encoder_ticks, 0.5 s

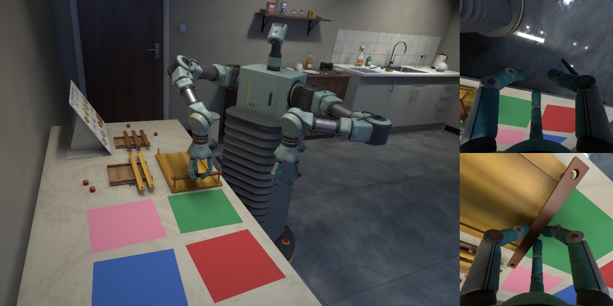R joints 105 5 -125 86 129 -69 29, 513 -8 66, 0 -1 -100, 50 87 0, 23, tips 0 -22 147, 14 11 145, -14 11 145. L joints 87 64 -88 128 124 -110 24, 380 297 117, 0 0 -100, -26 97 0, 42, tips 0 29 147, 25 -15 147, -25 -14 147. Torso joints 339. Base. Camera 1347 702 693, -75 -51 -43, -59 80 9
3240,2110,622,3023,3511,1262,2379,23,0,-22,147,14,11,145,-14,11,145,3039,2779,1046,3506,3457,802,2321,42,0,29,147,25,-15,147,-25,-14,147,339,0,0,2048

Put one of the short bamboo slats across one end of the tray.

3195,2103,610,3005,3467,1289,2381,23,0,-20,146,17,10,146,-17,10,146,3039,2779,1046,3506,3457,802,2321,42,0,29,147,24,-15,147,-25,-14,147,339,0,0,2048
